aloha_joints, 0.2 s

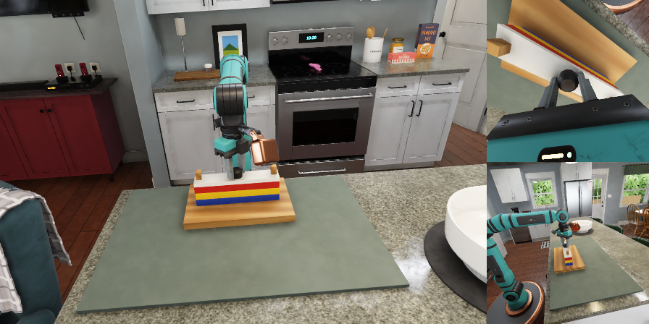R joints -15 -6 96 0 90 -46, 574 141 135, 0 0 -100, -88 48 0, 37. Base. Camera 1345 391 610, -84 -25 -48, -25 97 -5
[-0.268, -0.106, 1.679, 0.000, 1.568, -0.799, 0.33, 0.000, 0.000, 0.000]

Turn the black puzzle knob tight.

[-0.269, -0.105, 1.678, 0.001, 1.569, -0.552, 0.29, 0.000, 0.000, 0.000]
